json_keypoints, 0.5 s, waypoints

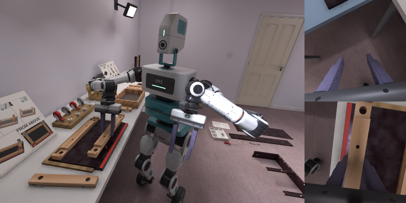R 461 -104 85, 15 7 -99, 46 -89 1, 40. L 428 302 159, 33 5 -94, 16 -99 0, 60. Base. Camera 883 467 569, -76 -52 -39, -59 81 6
{"right": {"points": [443.1, -113.2, 203.1, 447.8, -78.0, 84.6, 475.1, -131.0, 84.9]}, "left": {"points": [387.3, 295.5, 272.2, 433.8, 262.6, 159.3, 421.3, 341.3, 159.3]}, "base": [0.0, 0.0, 0.000]}

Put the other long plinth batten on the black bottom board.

{"right": {"points": [442.6, -105.7, 176.8, 449.4, -74.3, 58.6, 472.3, -118.4, 58.6]}, "left": {"points": [387.0, 295.1, 272.6, 433.6, 262.2, 159.8, 421.0, 340.8, 159.8]}}
